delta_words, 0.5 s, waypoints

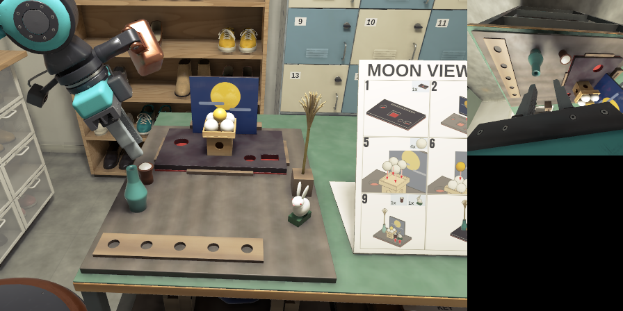R -164 299 514, 38 92 10, -24 -1 97, 34. Camera 433, 0 53 85, 100 0 0

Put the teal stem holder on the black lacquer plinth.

R left 15 down 11 near 18 tipaway 0
